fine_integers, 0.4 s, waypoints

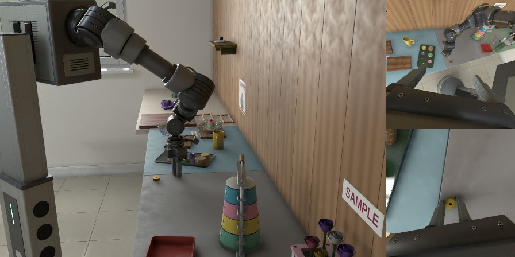R 389 -282 14, 0 0 -100, -35 -94 0, 26. L 323 -9 532, 10 -61 -78, -96 -27 8, 110. Base. Camera -706 -1345 659, 72 64 -28, 66 -75 -2
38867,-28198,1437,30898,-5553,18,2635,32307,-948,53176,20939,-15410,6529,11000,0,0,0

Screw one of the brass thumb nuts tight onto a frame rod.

38796,-28442,3283,30922,-5422,18,0,32315,-946,53177,20932,-15414,6530,11000,-10,0,1
